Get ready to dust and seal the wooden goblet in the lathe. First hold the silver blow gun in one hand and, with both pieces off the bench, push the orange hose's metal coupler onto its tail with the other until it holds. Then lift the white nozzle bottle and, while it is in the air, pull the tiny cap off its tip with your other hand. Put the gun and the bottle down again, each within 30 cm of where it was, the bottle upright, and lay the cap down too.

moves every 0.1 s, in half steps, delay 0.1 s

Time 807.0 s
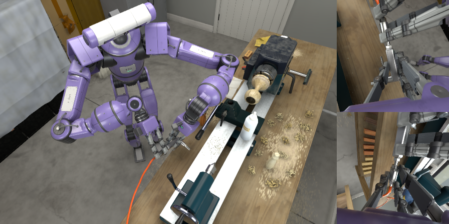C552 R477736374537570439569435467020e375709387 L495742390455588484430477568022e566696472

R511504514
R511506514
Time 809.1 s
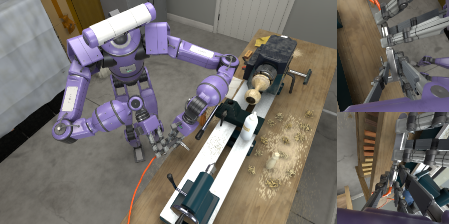C552 R477736375538571440569435467020e376708386 L494742389455588483430477567022e565696472

R498500499
R505504504498500499516
R505502504
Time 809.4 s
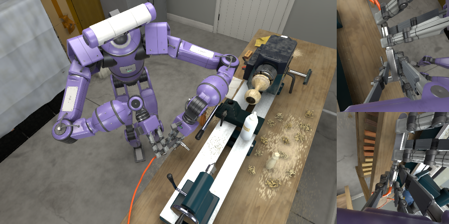C552 R478736375537571440569435467020e376709386 L494742390455588483430477568022e566696472

hold
hold
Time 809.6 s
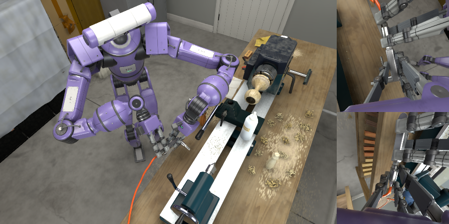C552 R478737375537571440569435467020e376709387 L495742390455588483430477568022e566696472

hold
hold
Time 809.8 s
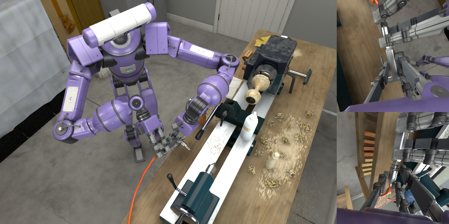C552 R478736375538570440569435467035e376709386 L495742390455588484430477568022e566696472

R499500502
R494492508
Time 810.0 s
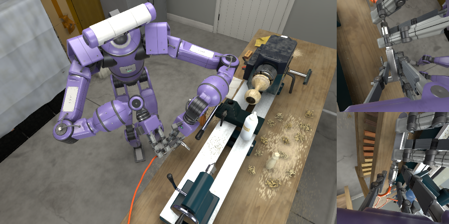C552 R478736375538570440569435467036e376709387 L495742390455588484430477568022e565696472

R486482511
R465474508
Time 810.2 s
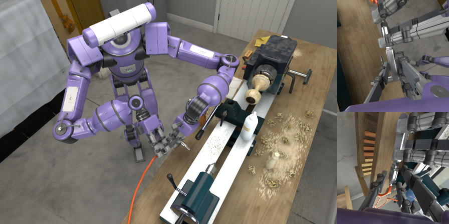C552 R478736376538570440569435468036e376709387 L495742390455588484430477568022e566696472

R445470504 L501500498
R430474495 L500504490501500493500
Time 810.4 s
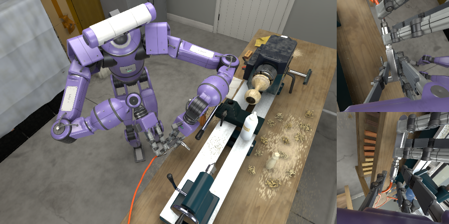C552 R474733377538570439569435468036e373707386 L495742390455588484430477568022e565696472

R429482486 L502508481503498484500
R444490486 L508514471506496477500
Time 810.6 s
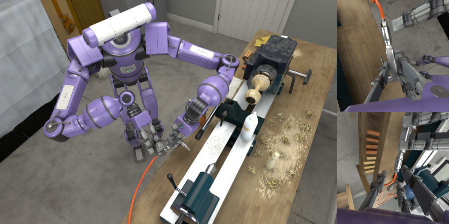C552 R467730377538570439568435468036e365704387 L495743389457589484430478568022e565696470

R466494491 L510522465505498471500
R487498494 L510528462505498468500
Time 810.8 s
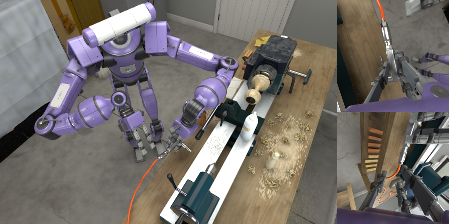C552 R460728375538570440568435468036e357702389 L496744386465593486427482566022e563696465

L510532465505496468500
R500500500 L506540477504496473500
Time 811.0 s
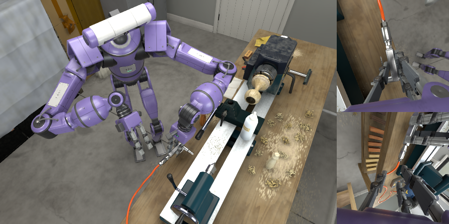C552 R458728375538570440569435468036e355701390 L497748382477597488425490565022e559697458

L503548490502498481500
L501540498500500490500
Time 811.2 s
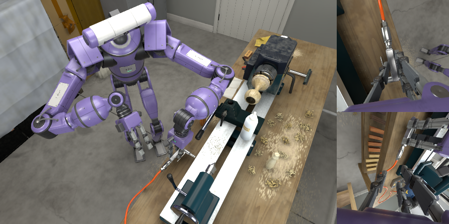C552 R458728374538570440569435467036e355701390 L498752379488599490423497564022e556698452

L503526500500500497510
L500512500500500500507
